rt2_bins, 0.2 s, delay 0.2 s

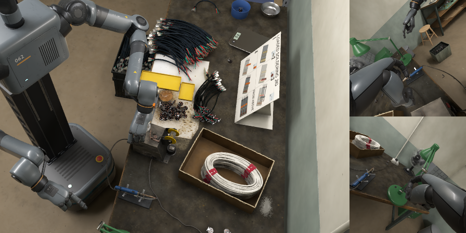R 517 -263 956, 26 5 -96, 95 19 26, 0, tips 35 77 94, 30 110 121, 6 40 64, -13 37 60. L 518 106 981, 2 -2 -100, -40 92 -3, 16, tips 17 -23 108, 26 -68 109, 6 -44 75, -13 -40 67. Base. Camera 1079 -409 2322, -32 44 -84, 76 64 4

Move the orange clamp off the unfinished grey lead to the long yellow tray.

0 128 128 128 128 128 128 255 128 128 128 128 128 128 128 128 128 128 128 128 105 158 124 126 127 135 225 128 127 127 128 131 127 128 128 128 128 128 127 128 128 128
